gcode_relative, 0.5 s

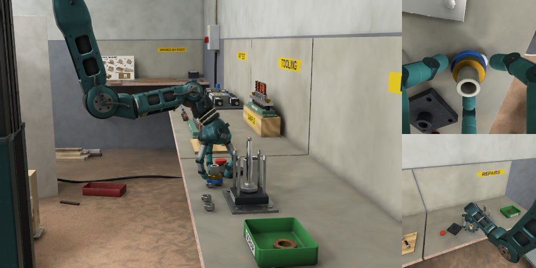R 479 29 47, 0 0 -100, -90 43 0, 58, tips 0 -38 153, 32 19 153, -32 18 153. Base. Camera 192 -1298 433, 18 96 -20, 98 -18 -1

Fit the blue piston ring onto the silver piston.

G91 G1 X0.0 Y0.0 Z18.0 A0.0 B0.0 C0.0 S60.6
